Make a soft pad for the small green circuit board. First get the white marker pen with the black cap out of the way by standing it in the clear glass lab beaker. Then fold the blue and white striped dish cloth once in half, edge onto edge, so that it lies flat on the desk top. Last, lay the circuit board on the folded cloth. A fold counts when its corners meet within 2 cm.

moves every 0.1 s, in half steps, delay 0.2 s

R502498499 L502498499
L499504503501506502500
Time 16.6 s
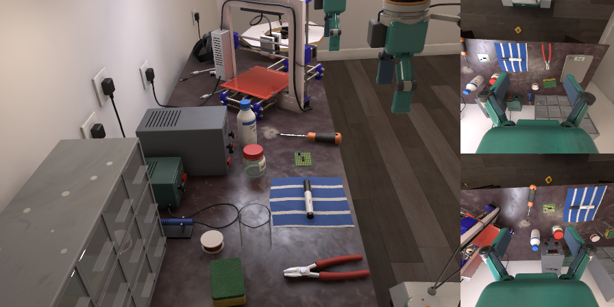C534 R556590501500600500492500400096e628535497 L560579400500600500492500400096e625528368

L492512507503512501493
L488522513503520503500
L483532517506530504489
L480536521507534506500
L478538521507536506490
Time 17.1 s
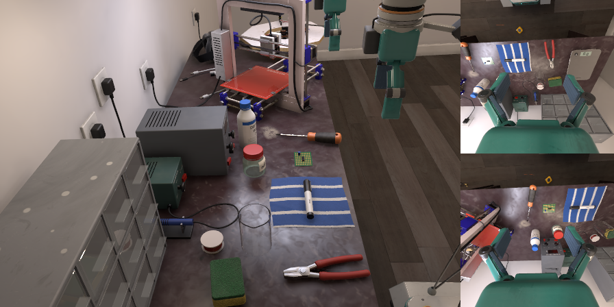C534 R556590501500600500492500400096e628535497 L558583402498600502480502402094e624528368

L479540523507536506500
L479542523509536507495
L478540521509536507500
L478538521507536506495
L479540523507536506500
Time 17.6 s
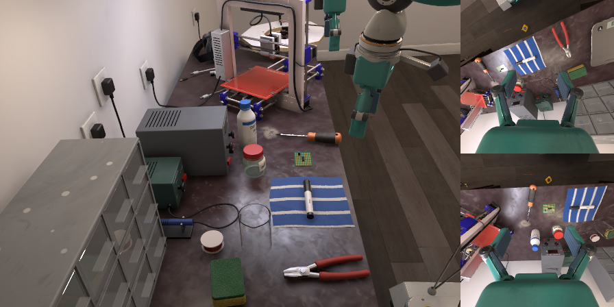C534 R556590501500600500492500400096e628535497 L552594408495599511448507415075e619531369

L479540523507536506495
L480540521507536508500
L480540521509536507495
L481540522508538505500
L479538523507538506495
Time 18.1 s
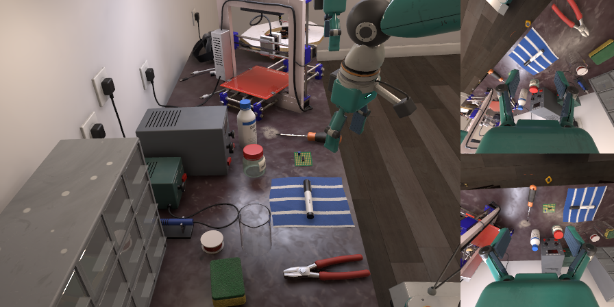C534 R556590501500600500492500400096e628535497 L546605413494598518424507436066e613535371

L478540521507536506500
L478540521507536506496
L478540521507536508500
L481542522507536508495
L481548522507536506500
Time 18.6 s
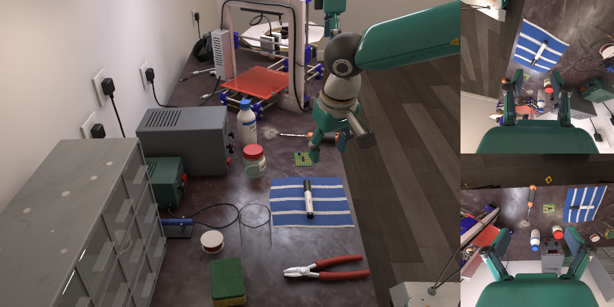C534 R557590501500600500492500400096e628535497 L539618420497596527405506470052e605543374

L479556523508536505497
L482570520508532505500
L484580515507526506500
L491574510503518503500
L497556503501508502500
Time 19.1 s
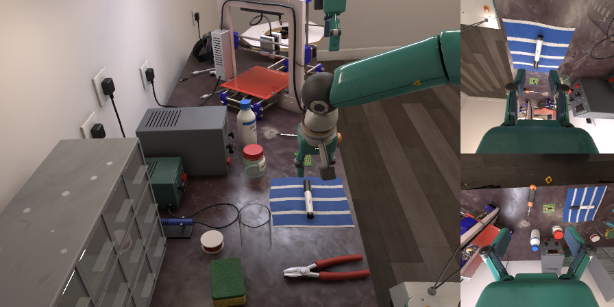C534 R556590501500600500492500400096e628535497 L534633425502594533400502500044e596555378

L500532500
L502510499
hold
hold
hold
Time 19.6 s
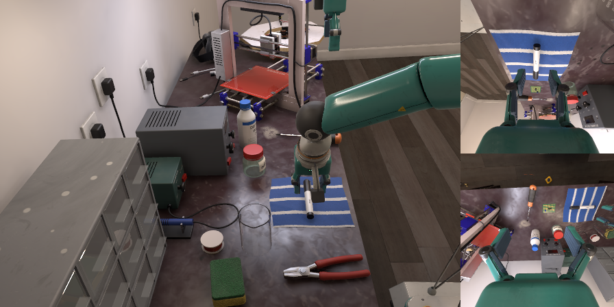C534 R556590501500600500492500400096e628535497 L533646426503594534400500508044e591563380

hold
hold
L503494501
L503492501
L502494499
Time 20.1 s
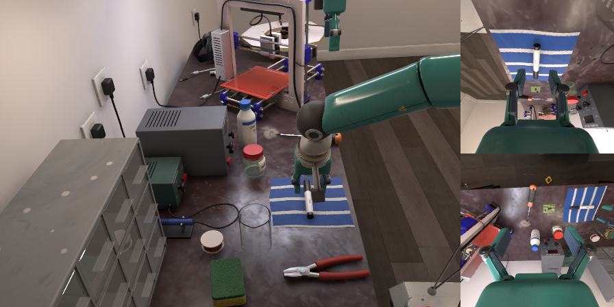C534 R556590501500600500492500400096e628535497 L533646426503594534400500508044e591563379

hold
hold
L503520503
L505544507
L505562507
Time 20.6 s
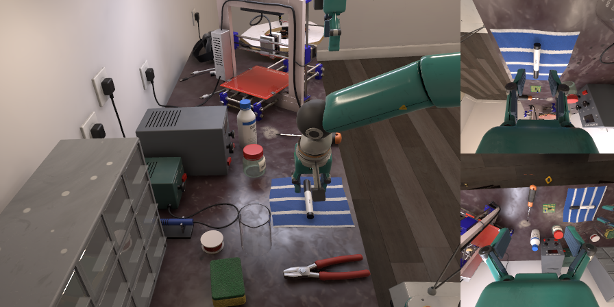C534 R556590501500600500492500400096e628535497 L533646426503594534400500508044e592563379

L504564505
L503554503
L503536501
L501516502
L500502500
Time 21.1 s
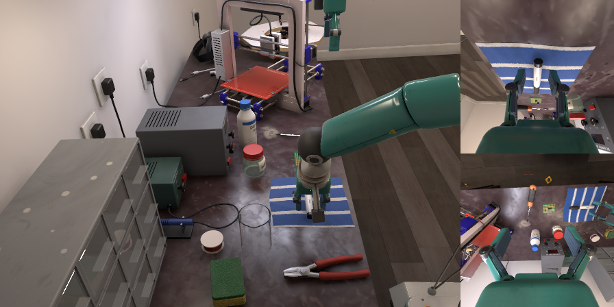C534 R556590501500600500492500400096e628535497 L534661428503594534400501508044e588570381

L502498499
L502498499501500502467
hold
L502496499500500500500
hold
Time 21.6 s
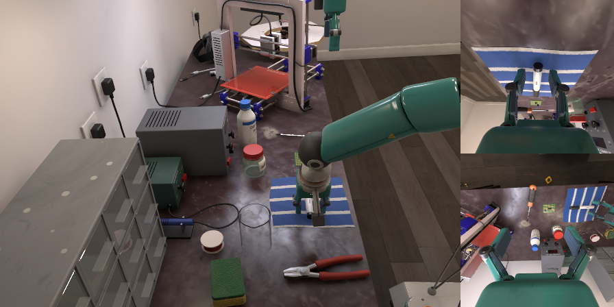C534 R556590501500600500492500400096e628535497 L533663428502594534400500508044e588572381

hold
hold
hold
hold
L501498502500500500494
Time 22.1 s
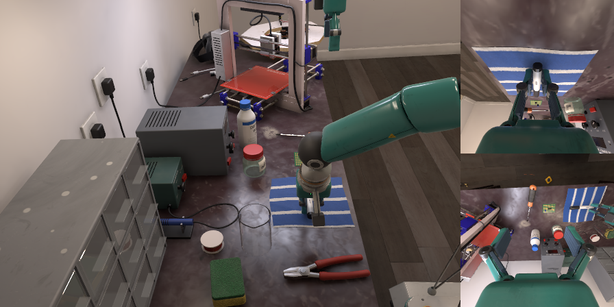C534 R556590501500600500492500400096e628535497 L534663428503594534400500508016e588572381

hold
hold
L502496499
hold
hold
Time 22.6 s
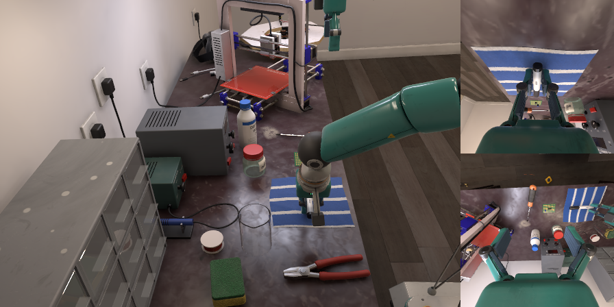C534 R556590501500600500492500400096e628535497 L533663428503594534400500508016e588572381

hold
hold
hold
L500476500
L499452498498502501500
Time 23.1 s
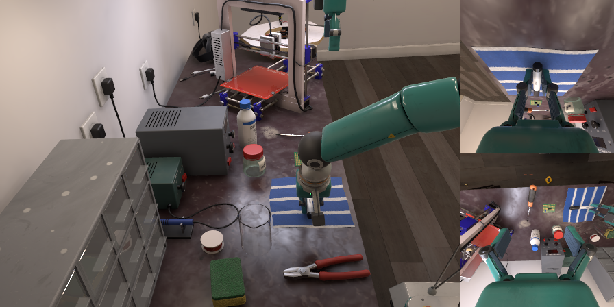C534 R556590501500600500492500400096e628535497 L534663428503594534400500508016e588572381

L496430495491504504500
L493418492481508507500
L487420490476512511500
L482430488473514513500
L482438488471514513500
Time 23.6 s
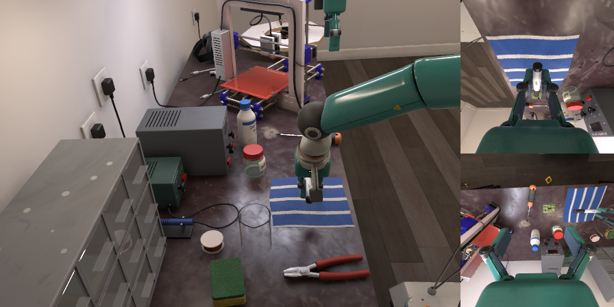C534 R556590501500600500492500400096e628535497 L532648427500597525401497513016e591564382

L482440488469514514500
L484440487469514514500
L484442487471514513500
L482442488471514513500
L482442488471514513500
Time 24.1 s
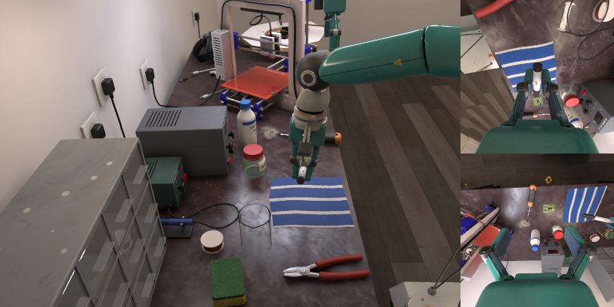C534 R556590501500600500492500400096e628535497 L527631423490599498404491528016e595560389

L480446486469514514500
L476452483469516514500
L473458480471516513500
L470462479471514513500
L468468478471514513500
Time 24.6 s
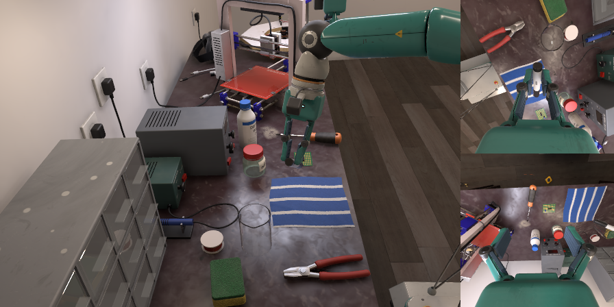C534 R557590501500600500492500400096e628535497 L522619420477594475410489542016e597560397

L463472478470514516500
L460480475470514516500
L457484472471514513500
L454490471471516513500
L452494469472516515500
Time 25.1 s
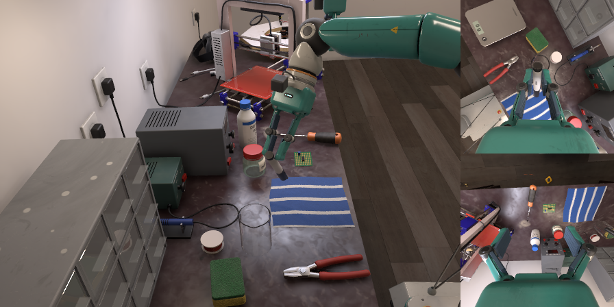C534 R557590501500600500492500400096e628535497 L512611413461580455418492557016e596564402

L452496471473514515500
L458496474475512512500
L469498480480510510500
L478496487488506507500
L489496494493504503500
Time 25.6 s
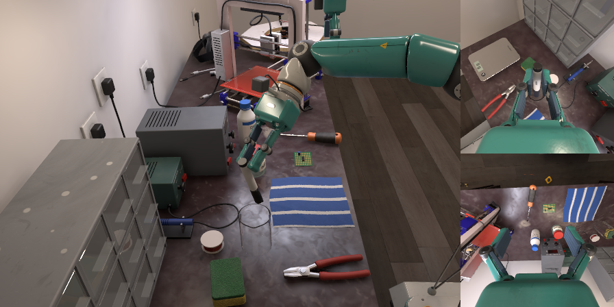C534 R556590501500600500492500400096e628535497 L500610405446561442427500568016e593572403

hold
hold
hold
L504516500
L505542502
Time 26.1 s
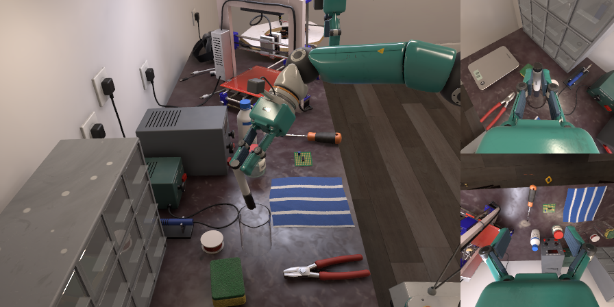C534 R556590501500600500492500400096e628535497 L496610403443556440429503571016e592574403

L506566504501500502500
L508580505
L508582505
L508574505
L507556506
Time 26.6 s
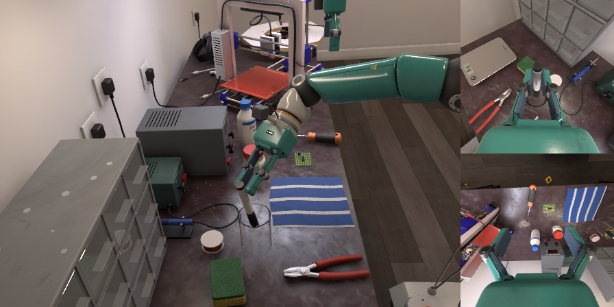C534 R556590501500600500492500400096e628535497 L498626404442556440429502570016e591576402

L506538504
L505518502
hold
hold
R500504494500492500497 L502496499500500500528
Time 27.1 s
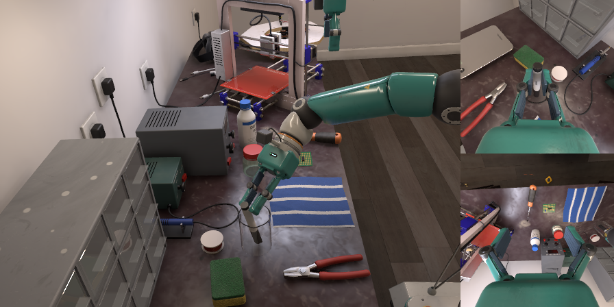C534 R556590501500600500492500400096e628535497 L499638405442556440429502571016e590583403

R499512487500484500492
R501522480500476500500
R501528476500472500492 L503492501
R500532472500468500500 L509476507
R499532470500464500492 L517454515
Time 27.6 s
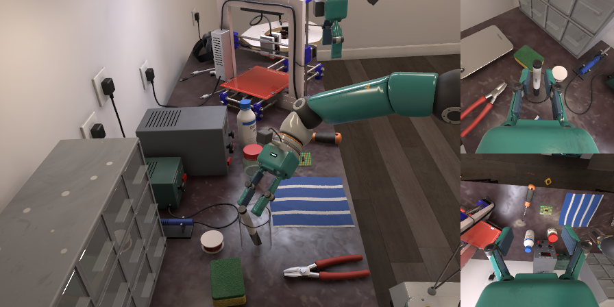C534 R556593498500600500503500400088e628535496 L499638405442556440429502571028e590582403

R500532472501464502500 L527430524502498499500
R500534472499466503493 L537420529506494498497
R500534472498466501500 L542438525516488492500
R499534470500464500493 L543466517525482488494
R497534471500464500500 L539488511527480487500
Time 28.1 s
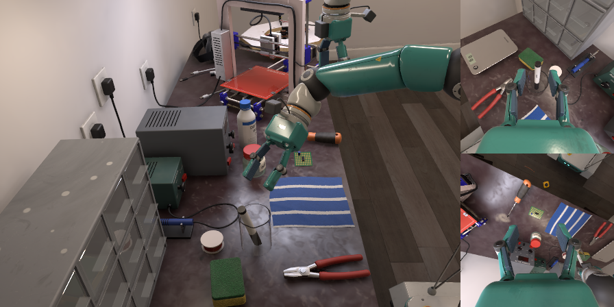C534 R556603491500600500535500406071e627535494 L504625410444557440428501569044e594573404

R499532470500466500493 L536500505529478487497
R500532472500466500500 L534506504529478487500
R499534470500464500493 L534506504529478487500
R499534470500464500500 L534506504529478487500
R498532473498466501493 L534506504529478487495
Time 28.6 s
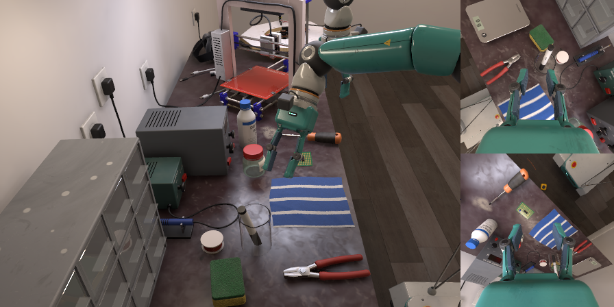C534 R555614482500600500567500426057e624536492 L515622413463579450415493552035e596566403

R500534472498466501500 L536508505529478487500
R499534470501464502494 L537510507527480487500
R499534470501464502500 L539516506527480487500
R499534470500466500493 L543522507529478487496
R499538470500466500500 L550532508529478487500
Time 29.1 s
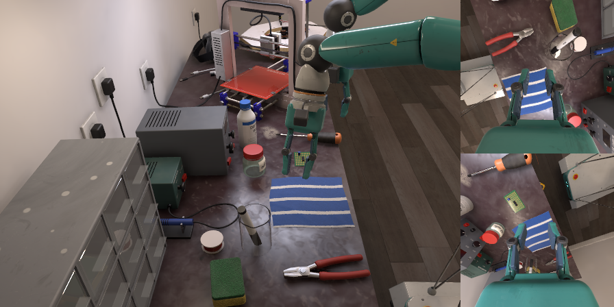C534 R555623475500600500586500449041e620538489 L523624415480592466406492534030e596562397

R498546468500464500493 L557544510529480487500
R499558464500466500500 L565560513527482487500
R498568462498468501500 L568572514524484491500
R500574466498474501500 L564576510519486493500
R499572470500484500500 L558570505512490493500
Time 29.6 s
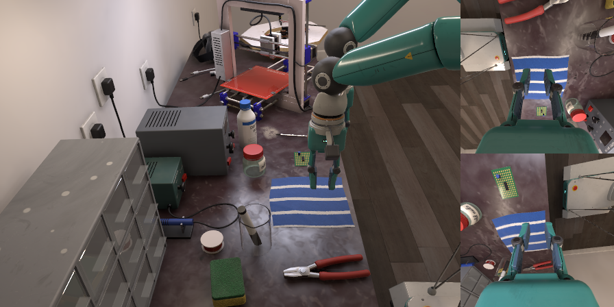C534 R554638465500600500599500484028e614543485 L540638419497600492401498512026e598554388

R498558479501492502500 L544554502
R499540487501498502497 L530538501502500499500
R502518493 L517518500
hold
R500496500 L502496499
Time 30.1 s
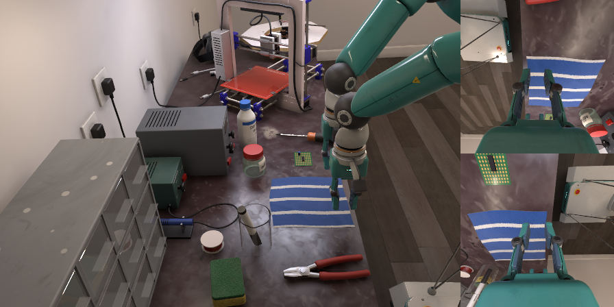C534 R554655459500600500600500495026e606552481 L552654420500600500400500506026e598553384

hold
hold
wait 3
R502496499
R502494499
hold
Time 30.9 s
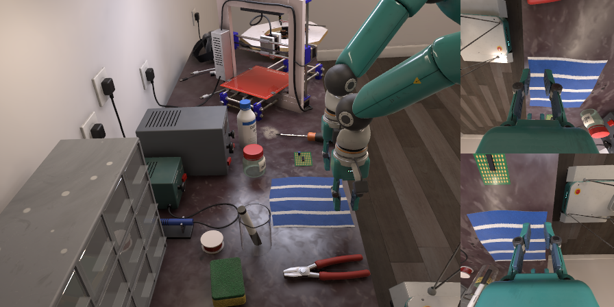C534 R554655459500600500600500494025e606552480 L552654420500600500400500506026e598553384

hold
R503498501
R504500500 L502500499
R510512498 L508512499
R514526499 L514528499
R516538498 L517538500
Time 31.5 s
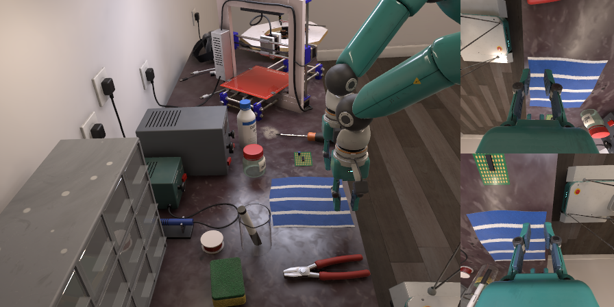C534 R554655459500600500600500494025e606552481 L552655420500600500400500506026e598553384

R513540499 L513540499
R509534501 L508534499
R504524500500500500488 L502522499500500500487
R496510500 L496510501
R489502500500500500475 L490502502500500500474
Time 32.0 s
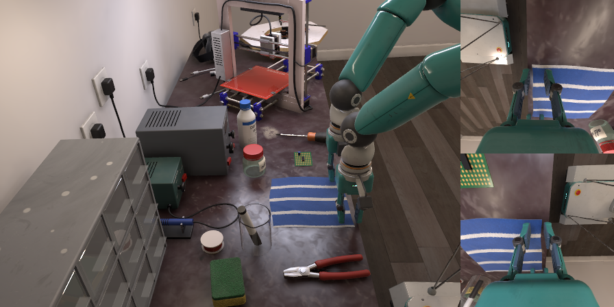C534 R557664458500600500600500494025e604556481 L555664420500600500400500506026e595557385

R487502501 L489500500
R492502501 L489500500
R496502500
L498498501
hold
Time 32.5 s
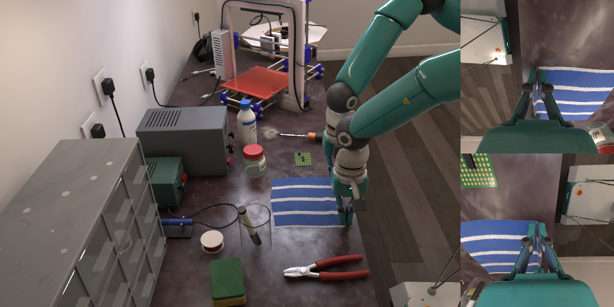C534 R555666459500600500600500494003e602558480 L553666420500600500400500506002e594560386

R500500500
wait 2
R492482501 L492482501
R481464501 L479462502
R470448501 L468448502
R462442502 L462444502
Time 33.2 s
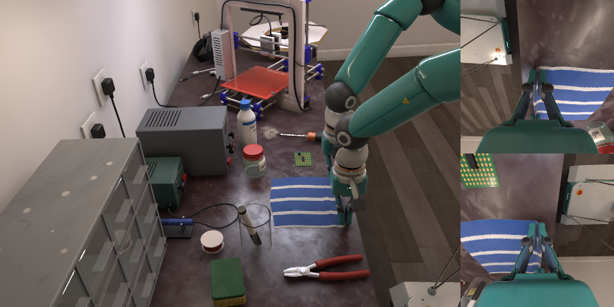C534 R554665459500600500600500494002e602558480 L552665420500600500400500506002e594559386

R450448504 L450450504501500502500
R439462504499500503500 L439462504
R433480505 L433480505500500504500
R433496505 L433494505
R438512505501502502500 L439512504500500504500
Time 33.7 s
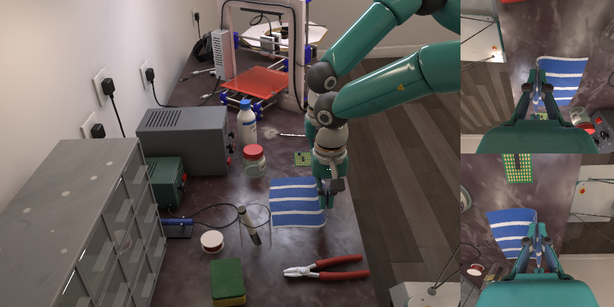C534 R541652459500600500600500494002e602558478 L539652421500600500400500506002e594561387

R444524505501502504500 L446524504500500506500
R452530504 L452532504500500506500
R458532503500500504500 L458532501500500506500
R465530503 L465530503
R473524502501500504522 L473522502501500504522
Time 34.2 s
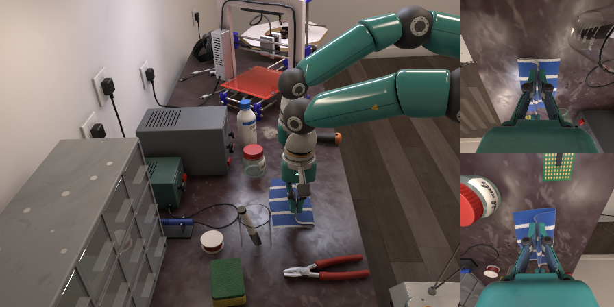C534 R525656460499600500600501494002e594576473 L523656422496600500400496506002e588578392

R489512500 L489512500501500504500
R504502499 L504502499
R513494499 L513496499
R513496499 L511496500
R497496499 L498496501
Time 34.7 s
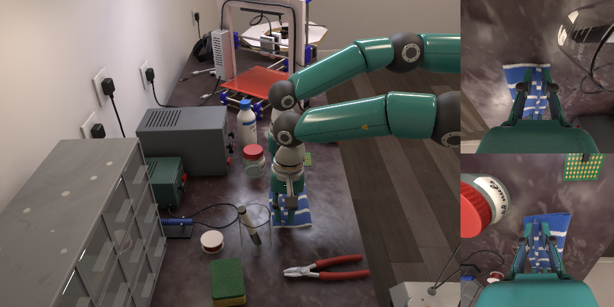C534 R520662460497600500600503494021e591587470 L518662422494600501400494506024e586587394

R484498502 L486496501
R481500501500500504500 L481498501500500504500
R481502501499500509500 L481502501501500508500
R481500501500500511500 L482500503500500511500
R479502502502500512500 L479502502501500513500
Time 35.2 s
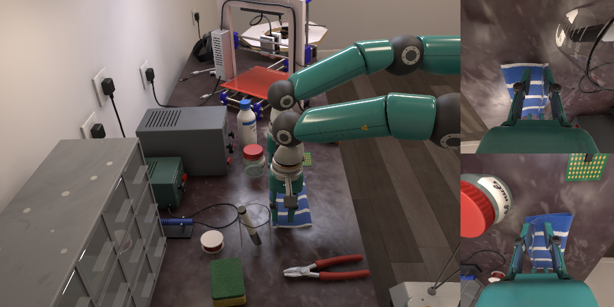C534 R518662460495600500600505494025e591589470 L516662422492600501401492506024e586589395

R477502502502500512500 L477502502501500513500
R479500502501500513500 L479500502501500513500
R487502501 L488502502
R496502501 L496504501
R500502500
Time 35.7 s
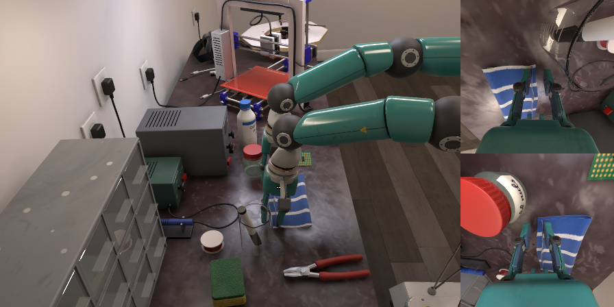C534 R512664461485599501599515494025e591590470 L510664422481598501402481506024e586590395

hold
R502498499
hold
hold
hold
R504484500 L506476498
